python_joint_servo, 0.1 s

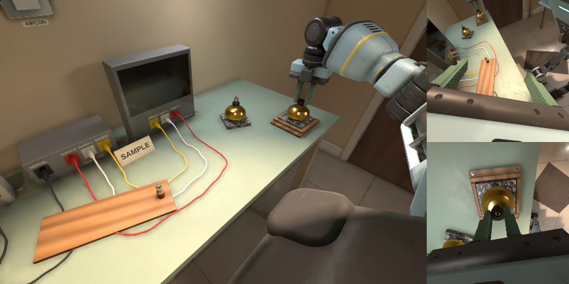R joints 107 83 -60 64 82 -103 -116, 417 -713 896, -1 0 -100, -100 -8 1, 23. L joints 99 32 -28 106 115 -90 125, 453 90 1083, -17 -85 -51, -81 41 -42, 110. Torso joints 314. Base. Camera 202 -61 1224, 54 -55 -64, -72 -70 0
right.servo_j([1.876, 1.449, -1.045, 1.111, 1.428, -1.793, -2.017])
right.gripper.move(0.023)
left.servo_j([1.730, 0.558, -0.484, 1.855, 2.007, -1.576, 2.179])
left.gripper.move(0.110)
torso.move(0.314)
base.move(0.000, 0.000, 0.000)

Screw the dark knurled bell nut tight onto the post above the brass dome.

right.servo_j([1.923, 1.450, -1.111, 1.109, 1.438, -1.783, -1.528])
right.gripper.move(0.000)
left.servo_j([1.723, 0.559, -0.485, 1.857, 2.005, -1.574, 2.175])
torso.move(0.316)
